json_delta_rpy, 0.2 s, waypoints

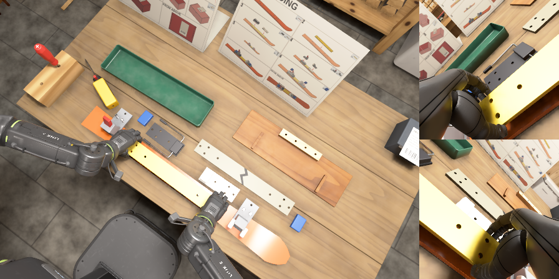R 491 -158 53, -1 -1 -100, 100 1 -1, 47, tips 13 10 104, 18 69 105, 4 69 105, -11 70 102, -23 66 92. L 489 162 52, -1 0 -100, -100 0 1, 47, tips 13 -10 105, 17 -69 105, 3 -70 105, -11 -70 102, -23 -65 92. Base. Camera 474 -145 972, 20 12 -97, 58 -81 2

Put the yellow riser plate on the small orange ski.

{"right": {"position": {"x": 1.5, "y": -0.8, "z": -5.3}, "rotation": {"roll": 0.1, "pitch": -0.7, "yaw": -0.3}, "grip": 0.40, "thumb": {"thumb_x": 0.1, "thumb_y": 20.0, "thumb_z": -3.0}, "index": {"index_x": -0.4, "index_y": -10.0, "index_z": -1.0}, "middle": {"middle_x": 0.1, "middle_y": -7.0, "middle_z": -1.0}, "ring": {"ring_x": 0.2, "ring_y": -3.2, "ring_z": 0.6}, "little": {"little_x": 0.0, "little_y": -0.1, "little_z": 0.0}}, "left": {"position": {"x": 1.7, "y": -0.7, "z": -5.3}, "rotation": {"roll": 0.0, "pitch": 0.0, "yaw": 0.1}, "grip": 0.40, "thumb": {"thumb_x": 0.4, "thumb_y": -20.0, "thumb_z": -3.0}, "index": {"index_x": -0.3, "index_y": 11.0, "index_z": -1.0}, "middle": {"middle_x": 0.3, "middle_y": 6.7, "middle_z": -0.9}, "ring": {"ring_x": 0.3, "ring_y": 2.5, "ring_z": 0.5}, "little": {"little_x": 0.0, "little_y": 0.1, "little_z": 0.0}}, "base": {"forward": -0.7, "left": 0.5, "turn_left": 0.0}}
